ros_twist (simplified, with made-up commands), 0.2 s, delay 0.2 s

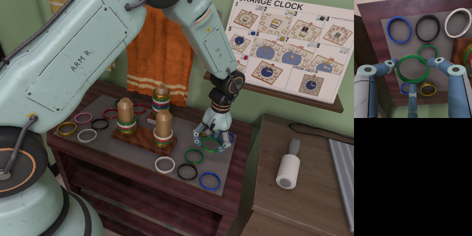R 418 -291 872, 0 0 -100, 58 81 0, 68, tips 0 -42 146, 37 20 146, -36 20 146. Base. Camera -165 -337 1411, 75 24 -62, 36 -93 8

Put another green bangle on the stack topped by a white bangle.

twist: {linear: {x: 0.002, y: 0.185, z: 0.139}, angular: {x: 0.00, y: 0.01, z: 0.05}}
gripper: {position: 0.053}
thumb: {thumb_x: 0.000, thumb_y: 0.000, thumb_z: 0.000}
index: {index_x: 0.000, index_y: 0.000, index_z: 0.000}
middle: {middle_x: 0.000, middle_y: 0.000, middle_z: 0.000}
cmd_vel: {linear: {x: 0.000, y: 0.000}, angular: {z: 0.00}}
